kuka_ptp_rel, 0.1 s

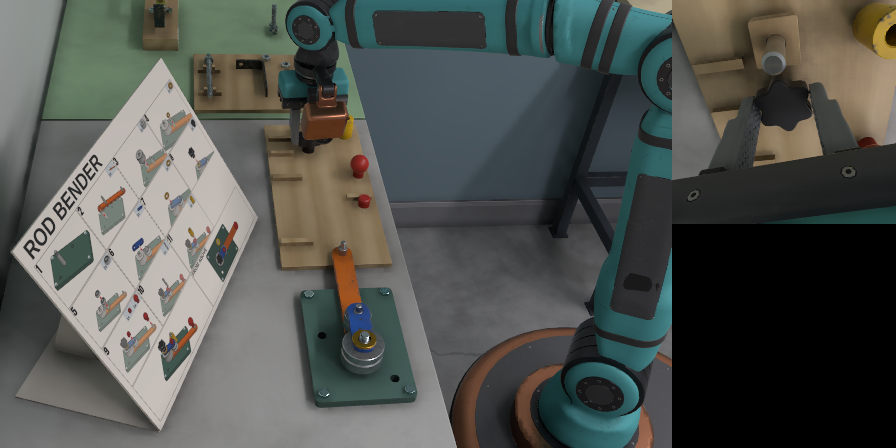R joints 18 2 104 0 74 -129, 638 -190 41, 0 0 -100, -94 -35 0, 41. Camera 517 1015 899, 4 -75 -66, -99 -12 9

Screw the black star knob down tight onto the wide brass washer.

PTP_REL {A1 -0.08, A2 -0.19, A3 -0.31, A4 0.00, A5 0.54, A6 -0.16}
GRIP(26.6)
